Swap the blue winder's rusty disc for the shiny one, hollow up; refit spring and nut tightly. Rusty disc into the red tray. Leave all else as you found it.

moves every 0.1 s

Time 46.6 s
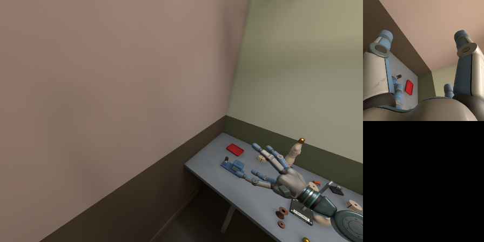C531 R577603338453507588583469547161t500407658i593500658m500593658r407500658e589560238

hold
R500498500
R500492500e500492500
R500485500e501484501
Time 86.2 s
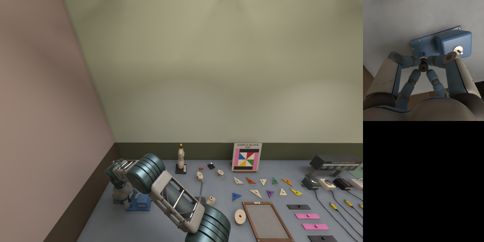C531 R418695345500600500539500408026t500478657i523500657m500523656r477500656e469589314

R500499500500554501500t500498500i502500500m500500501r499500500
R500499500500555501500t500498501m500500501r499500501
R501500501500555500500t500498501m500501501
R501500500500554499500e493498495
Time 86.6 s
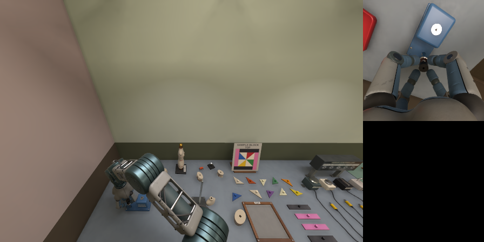C531 R418695345500600500461500408028t500476657i524500657m500523657r476500657e468588313

R500500500500554500500
R500500499500555500500
R500500501500555500500m500501500
R500499501500554500500
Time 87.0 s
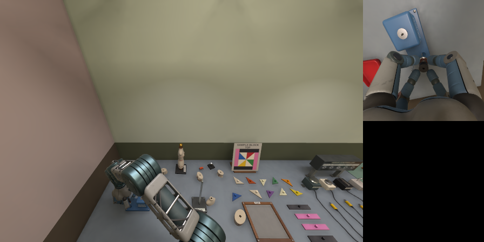C531 R418695345500600500407500463029t500476657i524500657m500524657r476500657e466587311

R500499500500554500500
R500500500500555500500
R500500500500555500500
R500500500500554500500
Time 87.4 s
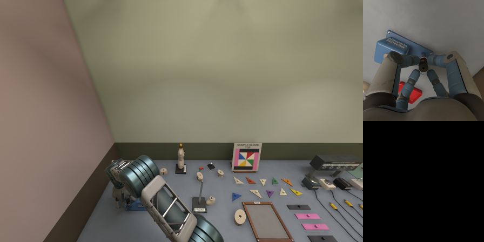C531 R418695345500600500409500541030t500476657i524500657m500525657r476500657e465587310

R501499500500554500500
R500500500500554500500
R500500500500555500500
R500500499500555500500
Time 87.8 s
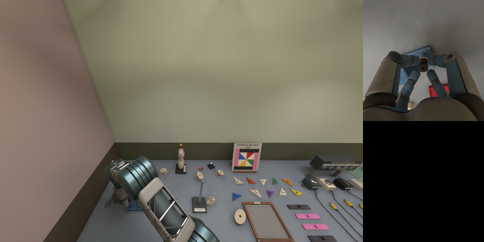C531 R418695345500600500465501594030t500476657i524500657m500525657r476500657e464587309

R500499500501554501500
R500500500501554500500e496501493
R501500500500555500500
R500500500500555500500
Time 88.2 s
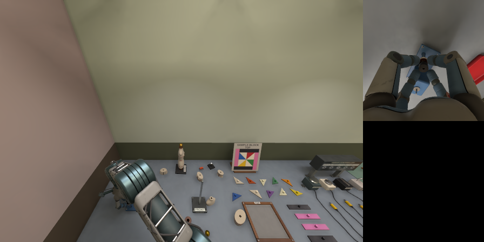C531 R418695345500600500543500590030t500476657i524500657m500525657r476500657e463588306

R501500501500554500500
R500500500500554500500
R500500499500554500500
R500500500500555500500
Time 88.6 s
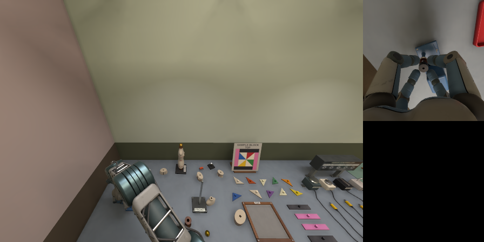C531 R418695345500600500594500533030t500476657i524500657m500525657r476500657e462589305

R500500500500555500500
R500499500501554500500
R500499500501552500500
R500499500500543500500e499503494
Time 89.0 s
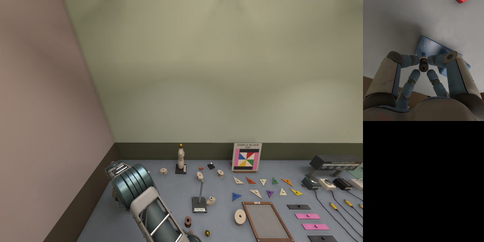C531 R418694345500600500591500458030t500476657i524500657m500525657r476500657e461589304

R501500500500531500500t500505500i496500500m500495500r505500500
R500500499500516500500
R500500500500504500500t500505500i496500500r505500500
R501500501500496500500t500504500i496500500m500495500r505500500
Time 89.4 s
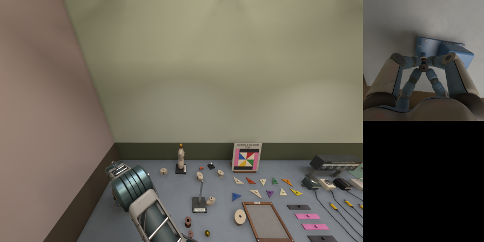C531 R418695345500600500581500441020t500481658i520500657m500520657r480500658e461590302

R501500500500488500500t500501500i499500500m500499500r501500500
R501499500500472500500t500506497i491500496m500491496r510500495
R500500500500455500500t500512493i483500490m500482490r518500489
R500499500500447500500r518500490
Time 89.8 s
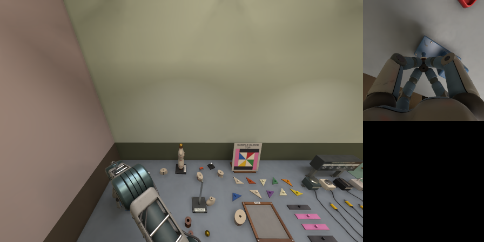C531 R418695345500600500599500485017t500483657i518500656m500518657r483500657e462589303

R500498500500446500500t500512494i483500491m500482490r519500490
R500498500500445500500t500516492i477500487m500476486r524500486
R500498500500445500500t500517490i475500485m500474484r527500484
R500498500500445500500m500473483r527500483
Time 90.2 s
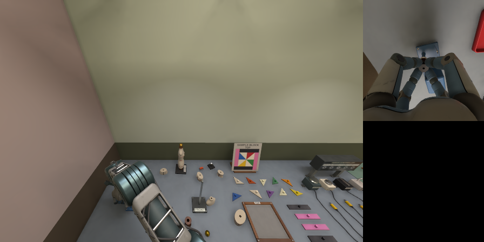C531 R418695345501600500580499560016t500483656i518500656m500518657r483500657e462588305

R500497500500446501500
R500497501500446501500
R500497501500445500500e502499502
R500497501500445500500
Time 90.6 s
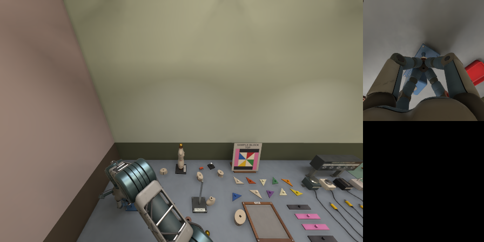C531 R418694345500600500513500599016t500483656i518500656m500518656r483500657e463587307

R500497500500446500500
R500497500500446500500
R500497500500445500500
R500497500500445500500
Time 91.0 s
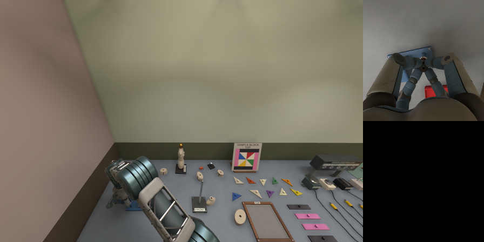C531 R418694345500600500438500579016t500483656i518500656m500518656r483500657e464587308

R500497500500445500500
R500497500500446500500
R500497500500446500500
R500497500500445500500
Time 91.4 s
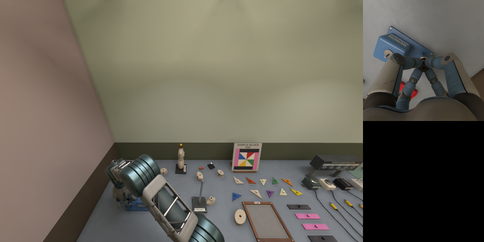C531 R418694345500600500401500511016t500483656i518500656m500518656r483500657e466587310

R500497500500445500500
R500497500500446500500e501499501
R500497500500446500500
R500497500500445500500
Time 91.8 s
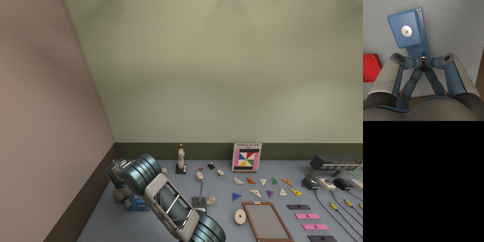C531 R418694345500600500422500437016t500483656i518500656m500518656r483500657e467587311

R500497500500445500500
R500497499500446500500
R500497499501446500500
R500497500500445500500
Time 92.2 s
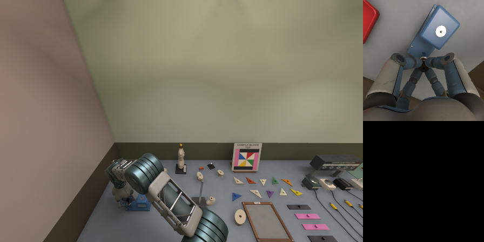C531 R418694345500600500491500400016t500483656i518500656m500518656r483500657e468588312

R500497500500445500500
R500497500500445500500
R501497500500447500500
R501497500500457500500
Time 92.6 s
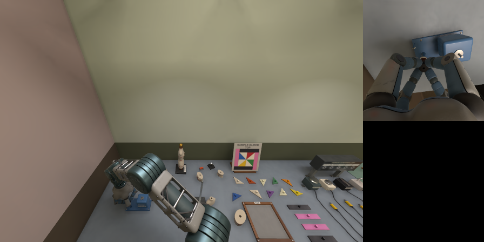C531 R418694345501600500563499422016t500483656i518500656m500518656r483500657e470589314

R501497500500470501500
R501497500500484501500
R501497500500494500500
hold
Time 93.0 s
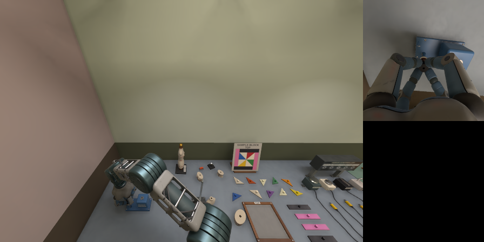C531 R418694345500600500578500438016t500483656i518500656m500518656r483500657e470590314

hold
Rt500513494i481500490m500479488r521500488
R500497500500502500500t500504498i493500497m500493497r507500497
R500498500500506500500t500499500i501500500m500501500r499500500
R501498500501511500500t500497500i503500500m500503500r497500500
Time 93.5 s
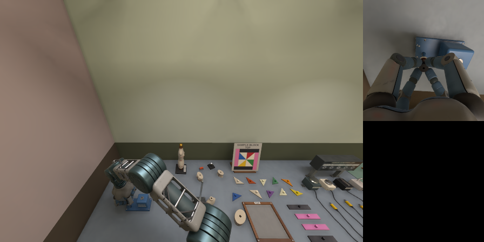C531 R418694345500600499576499435018t500482657i519500657m500519657r482500657e470590314

R501499500501526500500t500496499i504500499m500504499r496500499
R500499499500540500500r497500499
R500500499500548500500t500498500i501500500m500502500
R500501500500549500500t500498501i502500501m500502501r497500501
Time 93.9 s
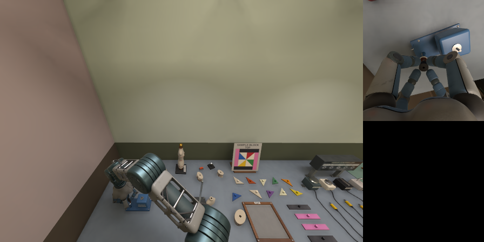C531 R418694345500600500534500406026t500478656i522500656m500523656r478500656e469589313

R500501500500549500500t500497501i502500501m500502501
R501501500500549500500i502500501
R500500499500549500500t500498501i502500501
R500500500500549500500m500501500r499500500e495497495
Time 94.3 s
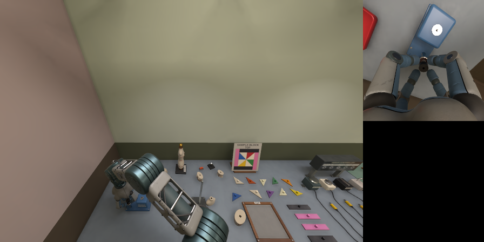C531 R418694345500600500464500407030t500475657i524500657m500524657r476500657e468588313

R500500500500549500500
R500500499500549500500
R501500500500549500500
R501500501500549500500
